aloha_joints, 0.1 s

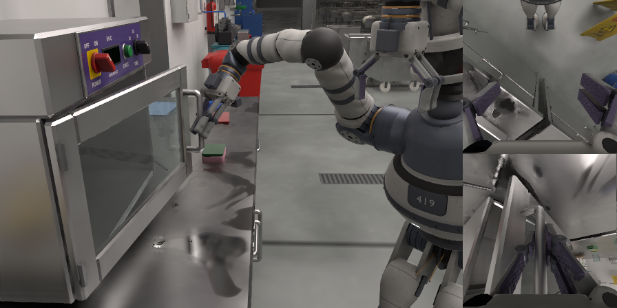R joints 158 -9 -86 111 88 -90 -105, 398 -453 160, 69 7 -72, -9 100 1, 15. L joints 165 6 94 72 -39 -112 78, 281 -9 275, 0 0 -100, 0 100 0, 120. Torso joints 382. Camera 997 373 465, -61 -71 -35, -76 65 -2
[2.888, 0.110, 1.634, 1.257, -0.680, -1.947, 1.361, 1.00, 2.758, -0.164, -1.501, 1.939, 1.535, -1.563, -1.836, 0.13, 0.382]

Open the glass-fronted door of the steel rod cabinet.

[2.881, 0.114, 1.632, 1.267, -0.681, -1.939, 1.362, 1.00, 2.782, -0.283, -1.524, 2.085, 1.465, -1.618, -1.925, 0.00, 0.384]
